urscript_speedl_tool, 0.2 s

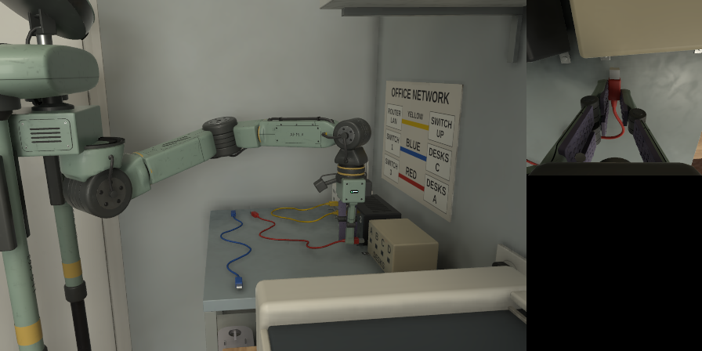R 200 385 967, 0 100 0, 1 0 -100, 14. Base. Camera 441, 0 23 97, 100 2 0

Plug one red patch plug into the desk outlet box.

speedl(in_tool([0.016, -0.001, 0.008, 0.03, 0.02, -0.28]), a=5)
rq_move(255)
set_base([0.000, 0.000, 0.00])
